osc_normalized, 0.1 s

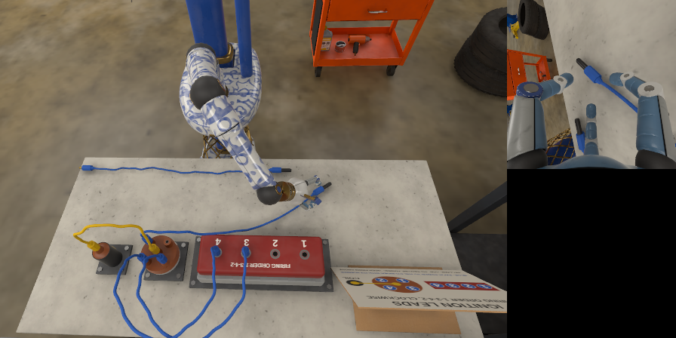R 466 393 62, -39 59 -70, 38 -60 -71, 62, tips 0 -39 147, 34 19 147, -34 19 147. Base. Camera 960 234 1014, -52 -4 -85, -2 100 -3

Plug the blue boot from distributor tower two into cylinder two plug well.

[-0.022, 0.028, -0.035, 0.000, 0.000, 0.000, 0.20, 0.000, 0.020, 0.000, -0.012, -0.006, 0.000, 0.016, -0.006, 0.000, 0.000, 0.000, 0.000]
